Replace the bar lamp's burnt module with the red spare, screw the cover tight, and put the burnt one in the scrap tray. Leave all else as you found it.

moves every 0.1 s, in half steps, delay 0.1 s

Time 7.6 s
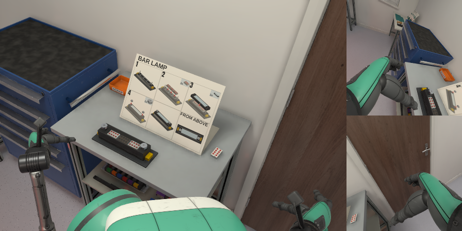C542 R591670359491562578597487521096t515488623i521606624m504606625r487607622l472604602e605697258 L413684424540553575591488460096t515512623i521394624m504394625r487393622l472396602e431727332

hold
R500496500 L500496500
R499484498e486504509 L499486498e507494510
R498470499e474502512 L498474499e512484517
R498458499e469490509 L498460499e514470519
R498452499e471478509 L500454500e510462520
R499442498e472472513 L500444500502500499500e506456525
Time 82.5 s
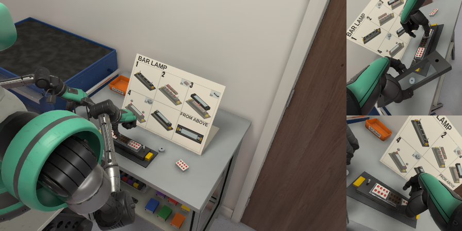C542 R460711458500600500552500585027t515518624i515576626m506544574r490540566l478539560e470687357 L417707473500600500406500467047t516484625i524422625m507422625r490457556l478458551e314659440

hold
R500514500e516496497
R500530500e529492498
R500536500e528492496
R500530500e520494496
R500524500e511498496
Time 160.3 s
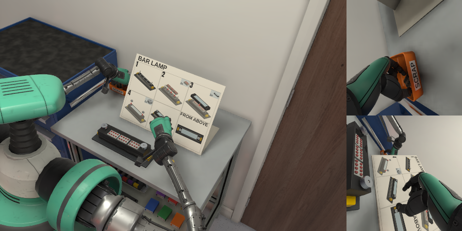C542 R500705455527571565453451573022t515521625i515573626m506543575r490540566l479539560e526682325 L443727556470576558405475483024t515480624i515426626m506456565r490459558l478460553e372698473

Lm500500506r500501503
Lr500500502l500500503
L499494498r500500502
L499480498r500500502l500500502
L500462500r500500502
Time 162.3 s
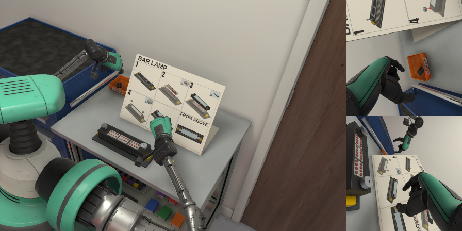C542 R500705455527571565453451573022t515521625i515573626m506543575r490540566l479539560e526682325 L437698542470576558405475483045t515495625i515412626m506456574r490460566l478461560e366693476

L491482492t500505500i500496500
L494484494
L494490495
hold
hold
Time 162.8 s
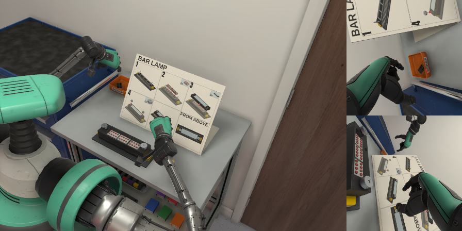C542 R500705455527571565453451573022t515521625i515573626m506543575r490540566l479539560e526682325 L435694540470576558405475483055t515501625i515406626m506456574r490460566l478461560e364692477

hold
hold
hold
hold
hold
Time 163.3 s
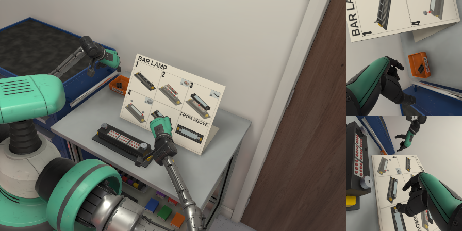C542 R500705455527571565453451573022t515521625i515573626m506543575r490540566l479539560e526682325 L435694540470576558405475483055t515501625i515406626m506456574r490460566l478461560e364692477

hold
hold
hold
hold
hold
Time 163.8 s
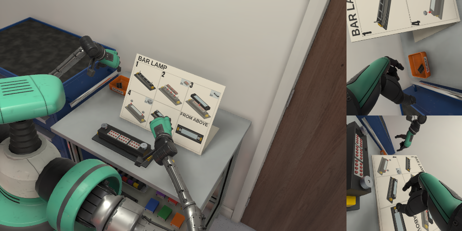C542 R500705455527571565453451573022t515521625i515573626m506543575r490540566l479539560e526682325 L435694540470576558405475483055t515501625i515406626m506456574r490460566l478461560e364692477

done
